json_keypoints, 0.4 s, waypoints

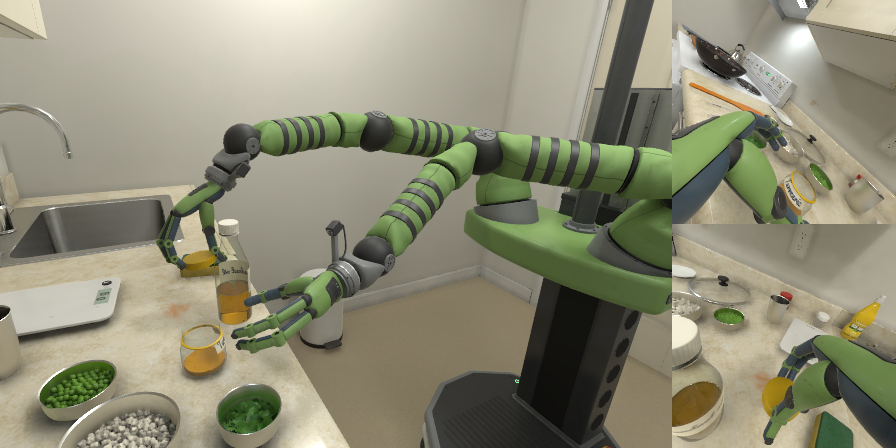R 925 -192 86, 1 18 -98, 100 -1 0, 64, tips 14 1 145, 23 79 144, 6 81 144. L 891 38 78, 90 -29 -31, -34 -93 -12, 102, tips 15 17 143, 23 -99 144, 6 -100 144. Camera 1000 531 408, -44 -83 -34, -89 46 2
{"right": {"points": [923.7, -214.1, 204.3, 882.7, -191.7, 86.1, 966.3, -192.9, 86.5], "thumb": [14.1, 1.0, 145.2], "index": [23.5, 78.7, 143.9], "middle": [6.3, 80.5, 143.9]}, "left": {"points": [782.2, 73.5, 115.2, 869.9, -18.3, 70.9, 911.6, 95.0, 85.4], "thumb": [15.4, 17.2, 143.1], "index": [23.2, -99.2, 144.1], "middle": [5.7, -99.7, 143.8]}}

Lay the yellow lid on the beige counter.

{"right": {"points": [927.3, -211.3, 141.1, 894.0, -188.9, 23.0, 961.9, -191.7, 22.9], "thumb": [14.8, 11.1, 147.1], "index": [21.7, 70.2, 142.1], "middle": [6.3, 74.8, 142.7]}, "left": {"points": [782.0, 72.8, 115.3, 870.3, -18.4, 70.8, 911.1, 95.4, 85.2], "thumb": [15.3, 17.2, 143.1], "index": [23.2, -100.0, 144.4], "middle": [6.6, -100.4, 143.7]}}
